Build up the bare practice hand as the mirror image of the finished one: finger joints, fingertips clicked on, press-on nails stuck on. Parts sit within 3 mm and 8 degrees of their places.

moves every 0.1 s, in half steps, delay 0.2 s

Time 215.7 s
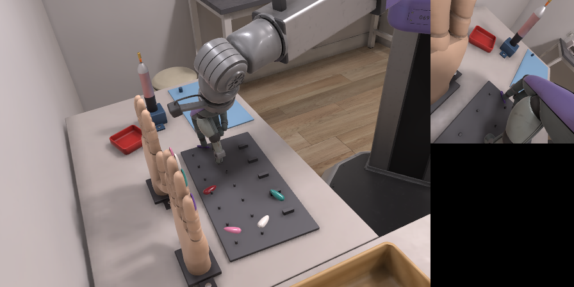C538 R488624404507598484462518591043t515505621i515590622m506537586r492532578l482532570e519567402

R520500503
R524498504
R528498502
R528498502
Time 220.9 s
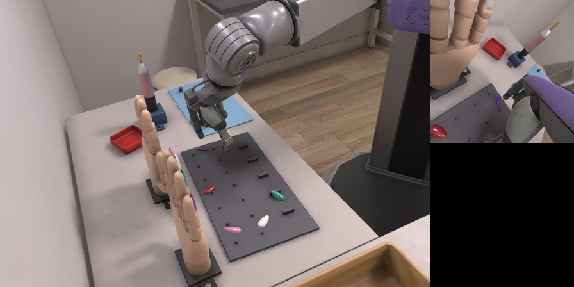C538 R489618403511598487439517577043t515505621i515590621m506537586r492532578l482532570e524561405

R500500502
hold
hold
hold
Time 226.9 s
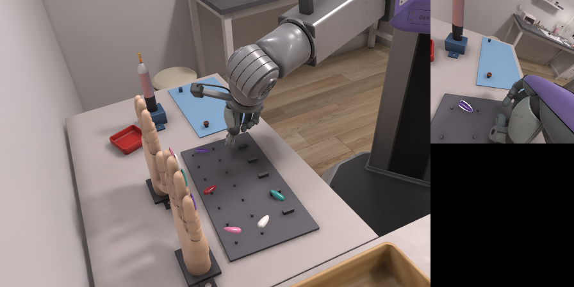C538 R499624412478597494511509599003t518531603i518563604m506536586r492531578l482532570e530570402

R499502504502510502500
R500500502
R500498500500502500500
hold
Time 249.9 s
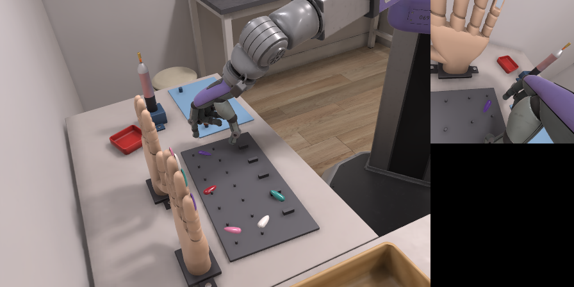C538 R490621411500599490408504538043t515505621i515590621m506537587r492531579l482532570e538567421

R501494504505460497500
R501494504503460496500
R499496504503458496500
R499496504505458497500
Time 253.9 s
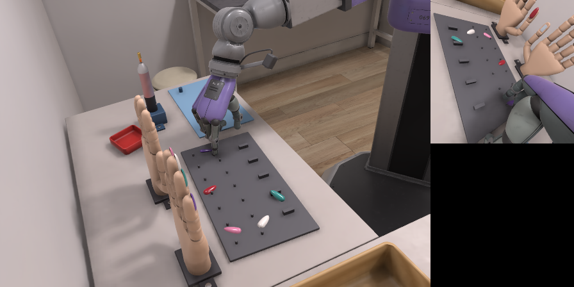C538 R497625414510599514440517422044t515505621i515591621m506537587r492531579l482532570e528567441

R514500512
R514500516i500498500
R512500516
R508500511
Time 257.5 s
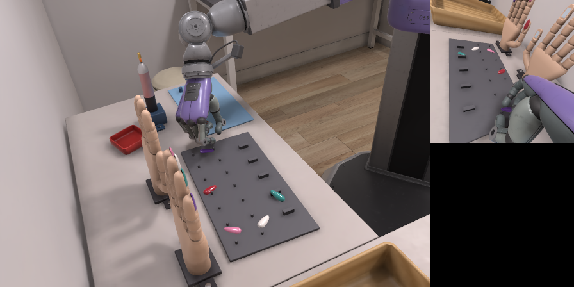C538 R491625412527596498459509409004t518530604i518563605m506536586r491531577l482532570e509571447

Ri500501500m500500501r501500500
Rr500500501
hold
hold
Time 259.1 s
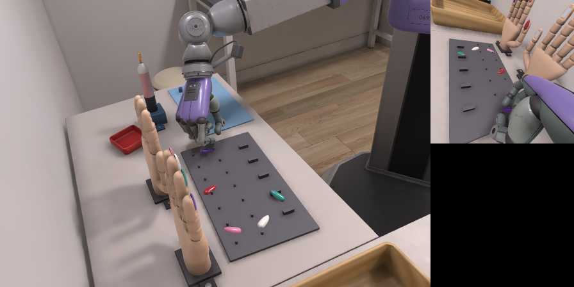C538 R491625412527596498459509409003t518532604i518564605m507536587r492531578l482532570e509571447

R500498502500512500500
R502498502500522500500
R502498500500530500500
R500496500500534500500
R500496500500538500500
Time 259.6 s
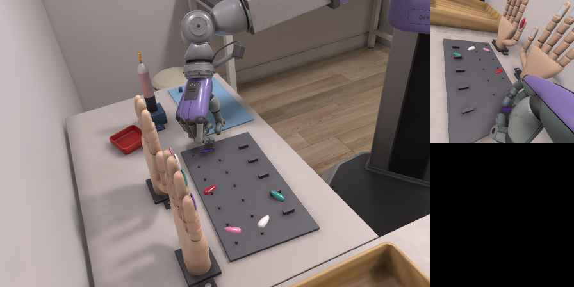C538 R491625412527596495452509413003t518532604i518564605m507536587r492531578l482532570e511571448

R500498500500542500500
R500498500500542500500
R500498500500542502500
R500498500500540502500
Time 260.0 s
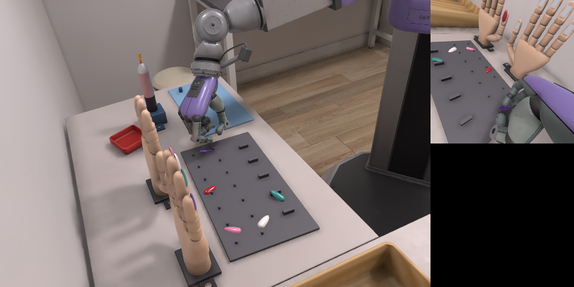C538 R491625412525596489431510428003t518532604i518564605m507536587r492531578l482532570e518571448

R500498498500540500500
R500498498500542500500
R500498500500542500500
R502498500500540502500
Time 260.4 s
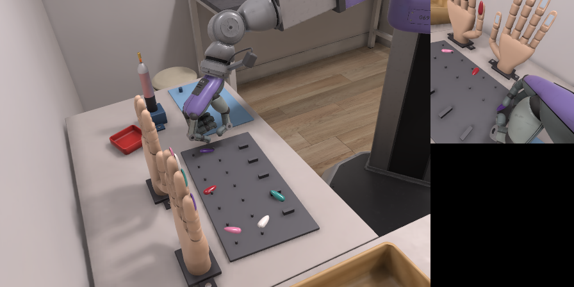C538 R490625411521596482413510451003t518532604i518564605m507536587r492531578l482532570e526570446

R500498500500540502500
R500498498500542500500
R500500498500542500500
R500500498500542500500
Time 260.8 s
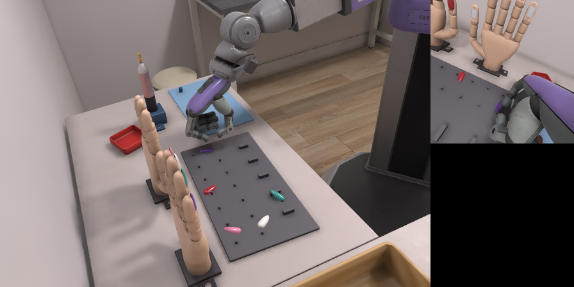C538 R490624411514596476403509478003t518532604i518564605m507536587r492531578l482532570e532570442

R502498498500540500500
R502498498500542500500
R500498498500542500500
R500500498502542500500
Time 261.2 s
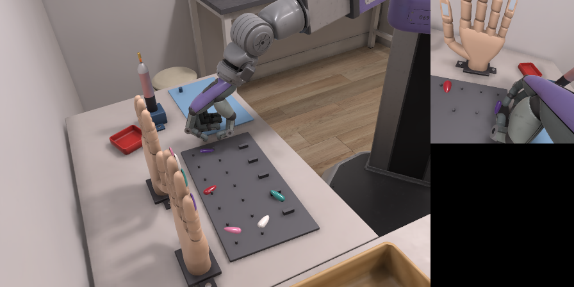C538 R490624411507596473401509508003t518532604i518564605m507536587r492531578l482532570e536570437

R500500498502542500500
R500500498500542500500
R500498498500540500500
R500498498500540500500
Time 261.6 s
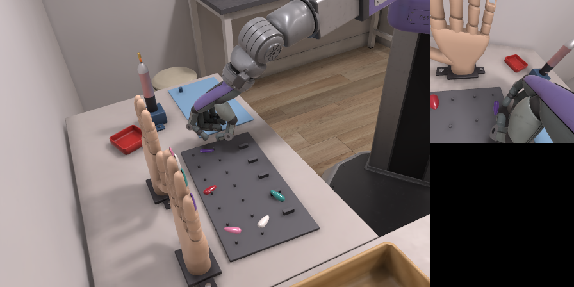C538 R490625410499596473407509536003t518532604i518564605m507536587r492531578l482532570e539570429

R500498498500542500500
R500500498500542500500
R501500496500542500500
R499498496500540500500
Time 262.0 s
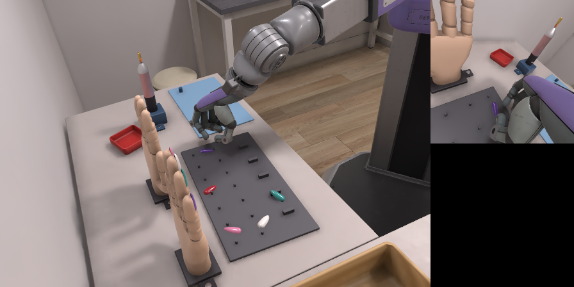C538 R489624410491596474422509561003t518532604i518564605m507536587r492531578l482532570e539570422

R498498498500540500500
R500500498500542500500
R500500498500542500500
R498500498500542498500
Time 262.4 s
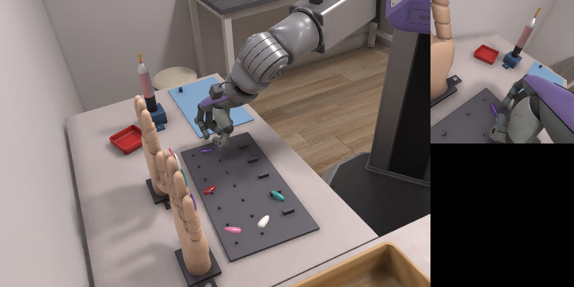C538 R489624409483596477442509581003t518532604i518564605m507536587r492531578l482532570e536570414

R499500496500540498500
R501500496500540500500
R500500498500536500500
R500500500500532500500
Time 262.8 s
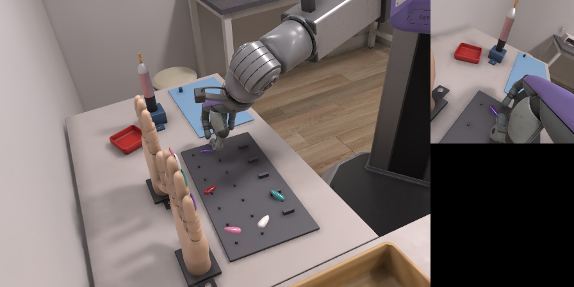C538 R488625409478596483469510595003t518532604i518564605m507536587r492531578l482532570e532571407

R498500500500524500500
R500500500500518500500
hold
hold
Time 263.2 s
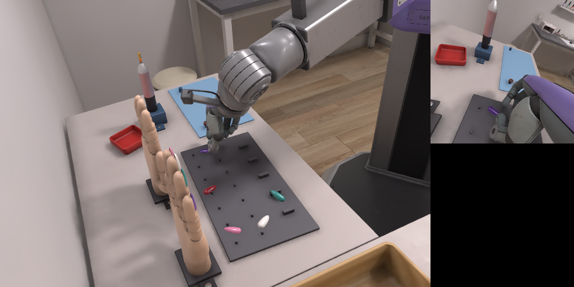C538 R488625408474596488491510599003t518532604i518564605m507536587r492531578l482532570e527571402

hold
R489506504500502498500
R481516505500504498500
R481522505500504498500
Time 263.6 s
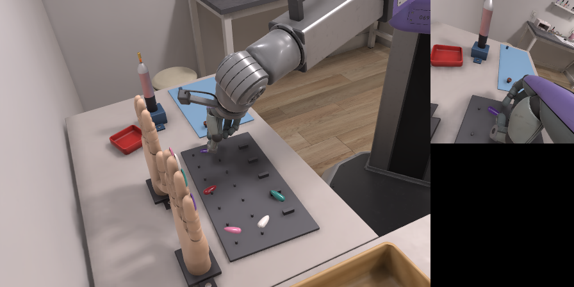C538 R488625408474596490495509599003t518532604i518564605m507536587r492531578l482532570e526571401

R488520502500504500500
R494516501
R500514502500502500500
R502510502
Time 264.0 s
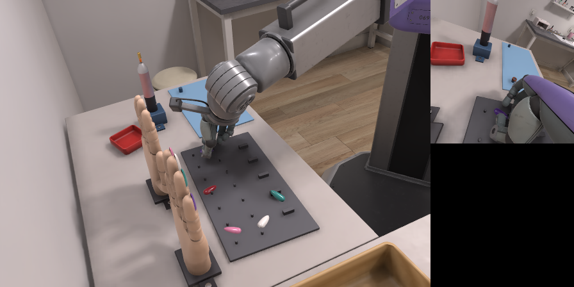C538 R485629409475596491498509600003t518532604i518564605m507536587r492531578l482532570e522575401

R502508502
Rt500501501i500499501
Rt500505501i500497501
R500506498t500505500i500497501
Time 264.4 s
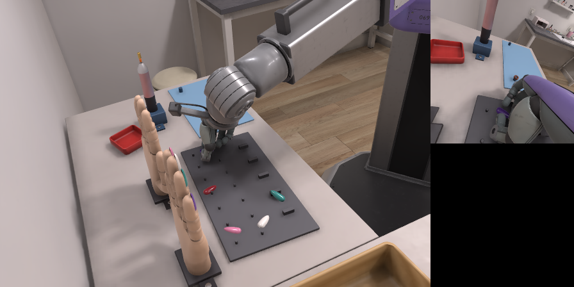C538 R484631409474596491499509600002t518532604i519562603m507536587r492531578l482532570e521577401

Ri500497501
Rt500502500i500497500
Rt500500501i500499501
Rt500500499i500499500m500500499r500500499
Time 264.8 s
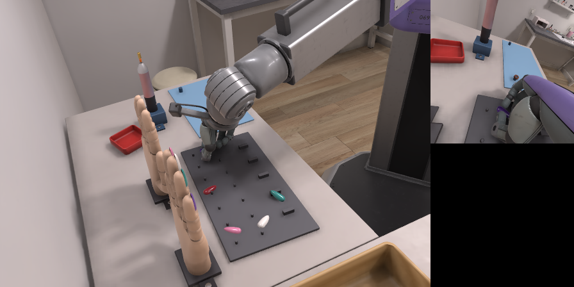C538 R485631409474596491499509600000t518536604i519558603m507536587r492531578l482532570e521577400

Rt500502498i500497499m500498496r500499496l501500497
Rt500503498i501497498l502499496
Rt500504498i501495498m500498496r500499496
Rt500504498m500498496r500499496l502499496
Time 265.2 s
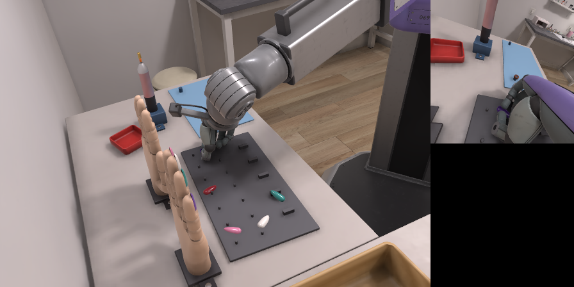C538 R485631409474596491499509600000t518537603i519557602m507536586r492531578l482532570e521577400

Rm500498496r500499496l501499496
Ri500497500m500499496r500499496l501499496
Ri501496499m500499496r500499496l501499496
Rm500499496r500499496
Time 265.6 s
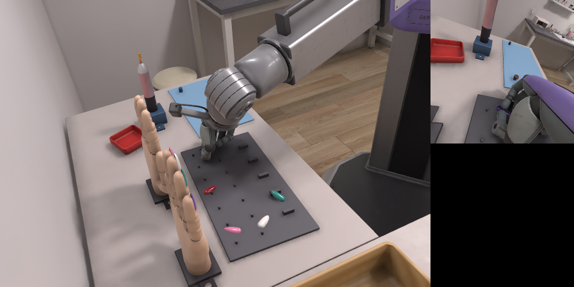C538 R485631409474596491499509600000t518538603i520556602m507533581r492530573l483531564e521577400

Rm500499496r500499496l500500498
Rt499501500i500496498m500499496r500499496l500501498
Rm500500497r500500496
Rt499500501i500497498
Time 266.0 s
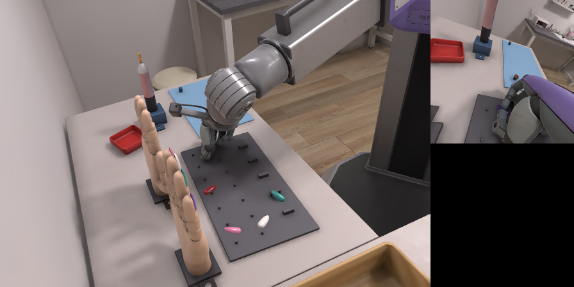C538 R485631409474596491499509600000t519539602i520556603m507532576r492529569l484530560e521577400

Rm500501499l500501501
Rt499499501m500501501r499501499l500501502
R500502502m500501502r499501500l500500503
R500500502m500501503r499501501
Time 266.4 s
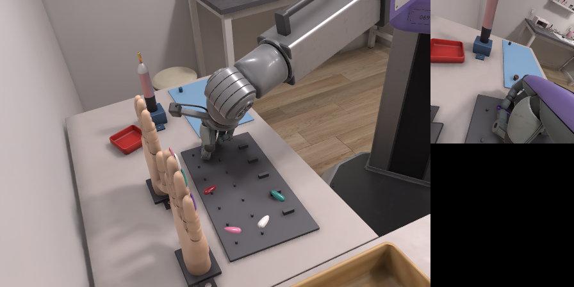C538 R485631409474596491499509600000t518539602i519556603m507532573r492529566l483531558e521577400

Ri500498499l501500503
R502498500m500500502
Rr500500501
R502496500m500500502l501500502
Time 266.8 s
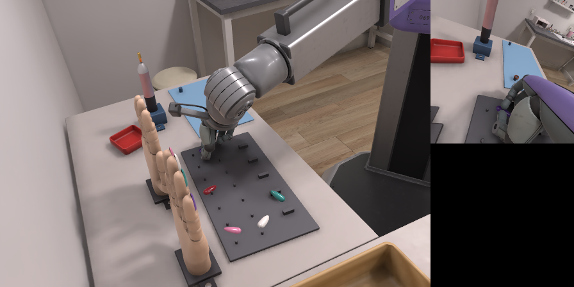C538 R484631409474596491499509600000t518537603i520556602m507533575r492530568l483531560e521577401

Rt500501500i500498499
R500494500l501500502
R500492500
R500490502
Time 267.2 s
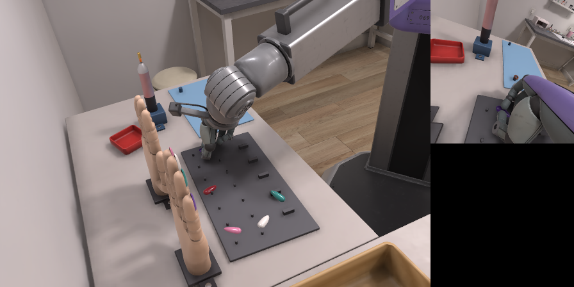C538 R485631409474596491499509600000t518537604i519555602m507533577r492530570l483531562e521576401

R502486502t500502499i500498499
R502486502
hold
hold
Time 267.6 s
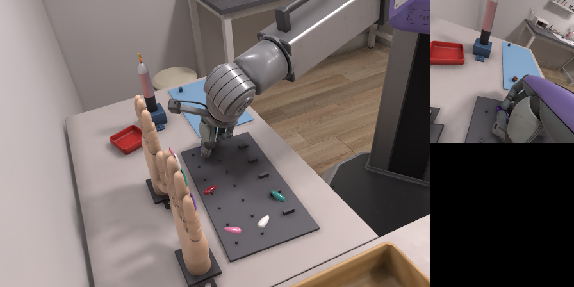C538 R485629409475596491499509600000t518537604i520555602m507533577r492530570l483530562e521575401

R500498500
hold
R500498500500498500500
R500494502500494502500
R502488502502490502500
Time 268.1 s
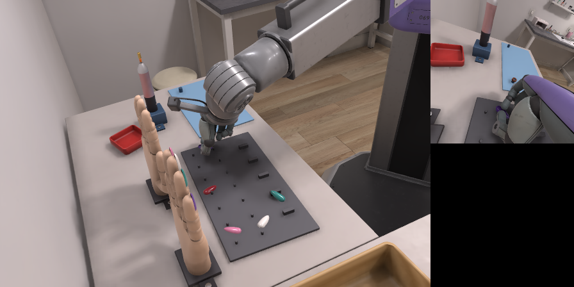C538 R485628409475596491499509600000t518537604i520555602m507533577r492530570l483530562e521574400

R502484502501482504500
R500484500503474509500
R498484500504468511500
R496482499507464509500
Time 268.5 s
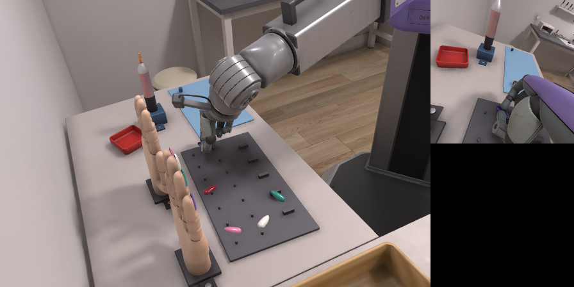C538 R484626409473596489489508599000t518537604i520555602m507533577r492530570l483530562e524573402

R494480499507462509500
R494482497508462511500
R494482497510462512500
R494482497511462510500
